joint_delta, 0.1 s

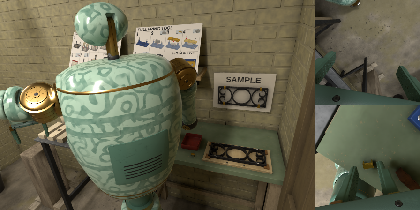R joints 18 20 -44 101 68 -122 -99, 346 -133 42, -1 0 -100, 11 -99 0, 34. L joints 132 79 -144 123 114 -88 66, 335 387 259, 0 0 -100, 0 100 0, 110. Torso joints 487. Base. Camera -638 107 741, 85 -31 -42, -38 -92 -9

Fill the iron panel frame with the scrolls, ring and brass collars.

R493500491476460551471500 B500500500
